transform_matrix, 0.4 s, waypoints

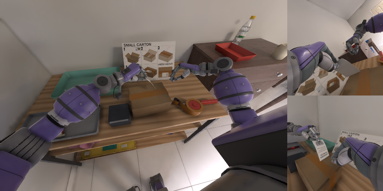R 473 -339 210, 12 63 -77, 91 25 34, 0, tips 15 41 124, 21 51 126, 4 49 125, -13 51 121. L 527 -191 234, 20 -72 -66, -19 63 -75, 0, tips 15 -39 123, 17 -50 125, 6 -44 63, -10 -42 56. Base. Head -22 50. Camera 143 -29 566, 60 -24 -77, -37 -93 0
right matrix: -0.404 0.907 0.121 0.473 0.738 0.246 0.629 -0.339 0.540 0.343 -0.768 0.210; gripper: 0.000; thumb: 0.015 0.041 0.124; index: 0.021 0.051 0.126; middle: 0.004 0.049 0.125; ring: -0.013 0.051 0.121
left matrix: -0.961 -0.192 0.197 0.527 -0.275 0.634 -0.723 -0.191 0.014 -0.749 -0.662 0.234; gripper: 0.000; thumb: 0.015 -0.039 0.123; index: 0.017 -0.050 0.125; middle: 0.006 -0.044 0.063; ring: -0.010 -0.042 0.056
base: 0.000 0.000 0.000
head: -0.384 0.873

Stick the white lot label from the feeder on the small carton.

right matrix: -0.405 0.906 0.121 0.473 0.738 0.246 0.629 -0.340 0.540 0.344 -0.768 0.210; thumb: 0.015 0.044 0.123; index: 0.021 0.048 0.125; middle: 0.004 0.049 0.124
left matrix: -0.985 -0.107 0.137 0.539 -0.173 0.607 -0.776 -0.206 0.000 -0.788 -0.616 0.228; thumb: 0.016 -0.045 0.121; index: 0.018 -0.045 0.123; middle: 0.006 -0.045 0.062; ring: -0.010 -0.043 0.055
